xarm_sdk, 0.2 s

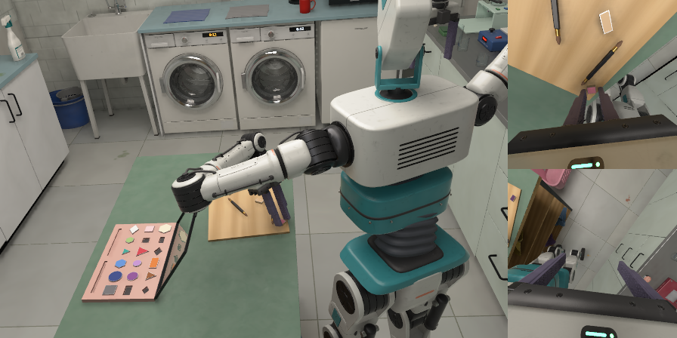R 315 -307 392, 0 0 -100, 0 -100 0, 128. L 228 262 28, -32 -16 -93, 44 -90 0, 29. Base. Camera -816 691 963, 79 -27 -55, -37 -92 -8
right.set_servo_cartesian([314.7, -307.3, 391.6, -180.0, 0.0, 0.0])
right.set_gripper_position(850)
left.set_servo_cartesian([227.9, 261.6, 27.6, 179.8, 21.1, 25.9])
left.set_gripper_position(193)
base.move(0.0, 0.0, 0.0)

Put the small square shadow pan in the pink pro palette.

right.set_servo_cartesian([314.6, -307.3, 391.6, -180.0, 0.0, 0.0])
left.set_servo_cartesian([228.2, 261.4, 27.4, 179.8, 21.1, 25.9])
left.set_gripper_position(0)
